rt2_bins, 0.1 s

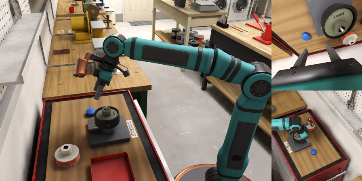R 498 -413 167, 35 -17 -92, 43 90 0, 62. Camera 865 382 687, -50 -70 -51, -81 58 1

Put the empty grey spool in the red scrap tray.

0 126 139 131 123 117 123 112
